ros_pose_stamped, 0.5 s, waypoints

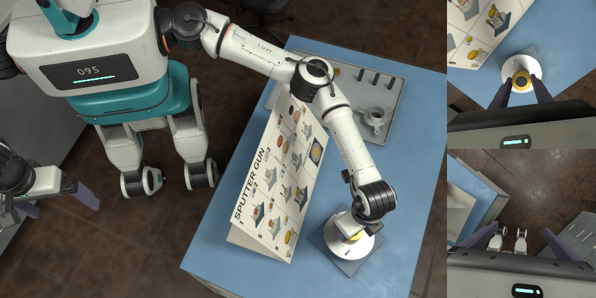R 433 -79 358, 0 0 -100, 0 -100 0, 128. L 501 575 107, 0 0 -100, -44 90 0, 52. Base. Camera 726 337 1127, -44 -6 -89, 9 99 -12
right_pose: {position: {x: 0.4331, y: -0.0793, z: 0.3576}, orientation: {x: -1.000, y: 0.000, z: 0.000, w: 0.000}}
right_gripper: {position: 0.1280}
left_pose: {position: {x: 0.5007, y: 0.5747, z: 0.1071}, orientation: {x: -0.226, y: 0.974, z: 0.001, w: 0.000}}
left_gripper: {position: 0.0521}
base: {forward: 0.0000, left: 0.0000, turn_left: 0.000}

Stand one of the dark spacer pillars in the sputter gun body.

right_pose: {position: {x: 0.4333, y: -0.0797, z: 0.3577}, orientation: {x: -1.000, y: 0.000, z: 0.000, w: 0.000}}
left_pose: {position: {x: 0.5007, y: 0.5747, z: 0.1111}, orientation: {x: -0.223, y: 0.975, z: 0.001, w: 0.000}}
left_gripper: {position: 0.0671}
